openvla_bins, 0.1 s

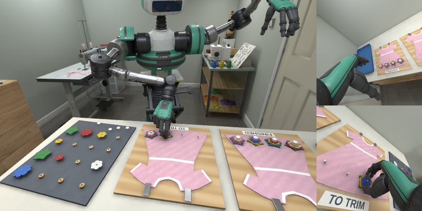R 38 115 716, 3 91 42, -33 41 -85, 34, tips 15 22 124, 24 71 125, 6 71 125, -10 41 65, -21 40 59. L 463 -293 639, 3 89 45, -13 -44 89, 96, tips 15 12 123, 21 -106 124, 4 -106 125, -13 -107 122, -28 -104 102. Base. Camera 1264, -3 -89 -45

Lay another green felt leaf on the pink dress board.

124 122 125 128 128 128 98 128 127 128 128 131 128 128 130 128 128 128 129 128 128 128 128 128 128 128 128 128 255 128 128 128 128 128 128 128 128 128 128 128 128 128 128 128 128 128 128
